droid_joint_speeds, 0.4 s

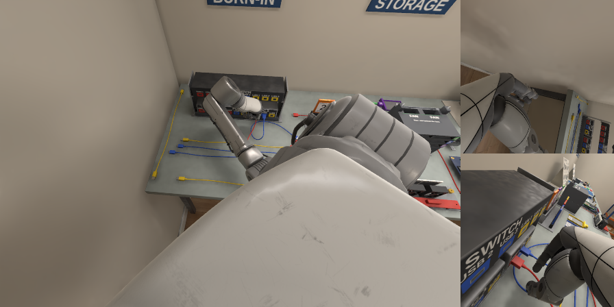R joints 13 10 17 89 -34 -112 112, 446 -553 92, 12 -15 -98, -71 -70 2, 7, tips 16 34 134, 17 67 135, 6 47 80, -11 44 71. L joints -34 56 -51 109 27 28 119, 206 227 51, 33 -93 15, -67 -11 74, 104, tips 9 10 133, 25 -112 135, 6 -113 135, -11 -113 131. Torso joints 911. Base. Head -47 59. Camera 99 -49 751, 36 -38 -85, -73 -69 0

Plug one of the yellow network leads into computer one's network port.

[-0.13, -0.08, -0.36, 0.25, 0.01, 0.20, -0.31, 0.90, 0.000, 0.000, 0.000, 0.000, 0.000, 0.000, 0.000, 0.000, 0.000, 0.000, 0.000, 0.000, 0.00, 0.00, 0.00, 0.00, 0.00, 0.00, 0.00, 0.00, 0.000, 0.000, 0.000, 0.000, 0.000, 0.000, 0.000, 0.000, 0.000, 0.000, 0.000, 0.000, 0.000, 0.000, 0.000, 0.000, 0.00, 0.00]
